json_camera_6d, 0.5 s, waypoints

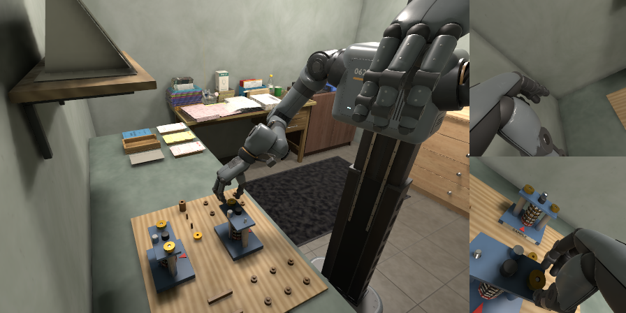R -14 132 841, -2 88 48, -95 14 -29, 31, tips 17 23 123, 26 71 125, 6 70 125, -13 40 66. L 191 -64 305, -1 88 48, 76 -31 58, 96, tips 17 13 122, 29 -106 123, 6 -107 125, -18 -107 121. Base. Camera 674, 1 -88 -48
{"right": {"position": [-0.014, 0.132, 0.841], "rotation": [0.322, 0.456, -0.830, -0.947, 0.138, -0.292], "gripper": 0.031, "thumb": [0.017, 0.023, 0.123], "index": [0.026, 0.071, 0.125], "middle": [0.006, 0.070, 0.125], "ring": [-0.013, 0.040, 0.066]}, "left": {"position": [0.191, -0.064, 0.305], "rotation": [-0.653, -0.372, 0.660, 0.757, -0.309, 0.576], "gripper": 0.096, "thumb": [0.017, 0.013, 0.122], "index": [0.029, -0.106, 0.123], "middle": [0.006, -0.107, 0.125], "ring": [-0.018, -0.107, 0.121]}, "base": [0.000, 0.000, 0.000]}

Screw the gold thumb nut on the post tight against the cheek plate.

{"right": {"position": [-0.012, 0.139, 0.842], "rotation": [0.949, 0.162, -0.271, -0.315, 0.442, -0.840], "gripper": 0.031, "thumb": [0.017, 0.023, 0.123], "index": [0.026, 0.071, 0.125], "middle": [0.006, 0.070, 0.125], "ring": [-0.013, 0.040, 0.066]}, "left": {"position": [0.191, -0.063, 0.304], "rotation": [-0.653, -0.372, 0.659, 0.757, -0.309, 0.576], "gripper": 0.096, "thumb": [0.017, 0.013, 0.122], "index": [0.029, -0.106, 0.123], "middle": [0.006, -0.107, 0.125], "ring": [-0.018, -0.107, 0.121]}, "base": [0.000, 0.000, 0.000]}
